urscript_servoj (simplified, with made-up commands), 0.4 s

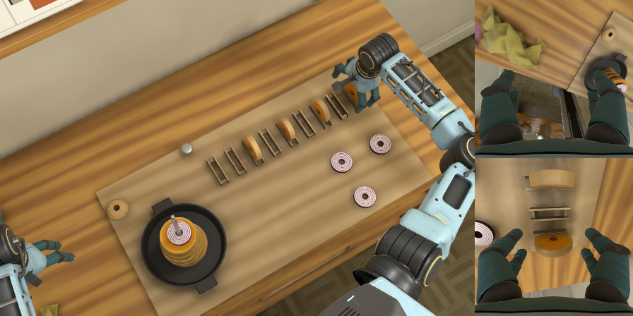R joints -20 75 24 81 74 -81 6, 396 -625 90, 16 -6 -99, 92 -36 17, 92, tips 19 -54 131, 19 54 131, -19 54 131, -19 -54 131. L joints 108 25 -98 54 -77 99 -61, 596 202 293, 0 0 -100, 0 -100 0, 112, tips 19 66 131, 19 -66 131, -19 -66 131, -19 66 131. Torso joints 733. Base. Camera 145 127 1408, 25 -29 -92, -78 -62 -2
right: servoj([-0.3537, 1.3017, 0.4158, 1.4070, 1.2931, -1.4067, 0.1069])
right: rq_move(45)
right: set_thumb([0.019, -0.054, 0.131])
right: set_index([0.019, 0.054, 0.131])
right: set_middle([-0.019, 0.054, 0.131])
right: set_ring([-0.019, -0.054, 0.131])
left: servoj([1.8867, 0.4290, -1.7107, 0.9355, -1.3354, 1.7354, -1.0629])
left: rq_move(0)
left: set_thumb([0.019, 0.066, 0.131])
left: set_index([0.019, -0.066, 0.131])
left: set_middle([-0.019, -0.066, 0.131])
left: set_ring([-0.019, 0.066, 0.131])
set_torso([0.733])
set_base([0.000, 0.000, 0.0000])

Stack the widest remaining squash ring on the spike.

right: servoj([-0.2684, 1.3156, 0.2290, 1.3454, 1.3217, -1.2924, 0.0980])
right: set_index([0.019, 0.055, 0.131])
left: servoj([1.8854, 0.4313, -1.7111, 0.9392, -1.3357, 1.7335, -1.0618])
set_torso([0.734])
set_base([0.000, 0.000, 0.0002])
